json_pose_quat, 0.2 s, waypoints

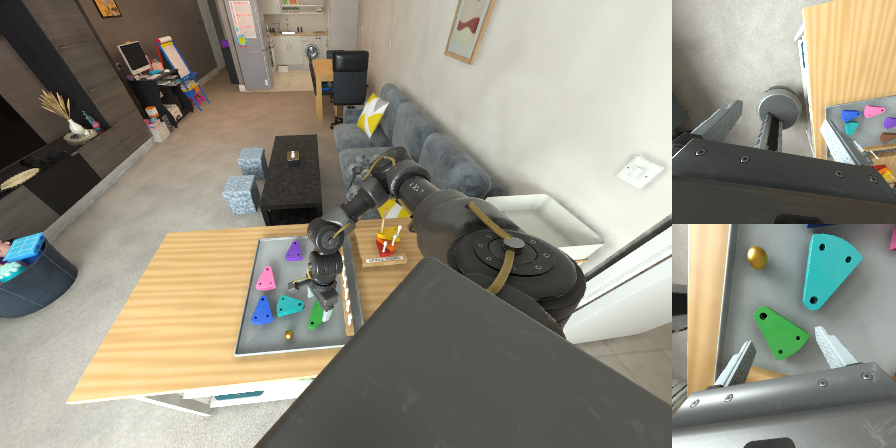R 377 -246 64, 4 17 -99, 98 -20 0, 84. L 450 299 429, 0 0 -100, 44 -90 0, 110. Base. Head -45 45. Camera 108 -58 755, 50 -50 -71, -71 -71 0
{"right": {"position": [0.377, -0.246, 0.064], "rotation": [0.053, -0.773, -0.629, -0.067], "gripper": 0.084}, "left": {"position": [0.450, 0.299, 0.429], "rotation": [0.001, 0.974, 0.228, 0.000], "gripper": 0.110}, "base": [0.000, 0.000, 0.000], "head": [-0.785, 0.784]}

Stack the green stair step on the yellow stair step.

{"right": {"position": [0.377, -0.253, 0.064], "rotation": [0.063, -0.668, -0.739, -0.058]}}
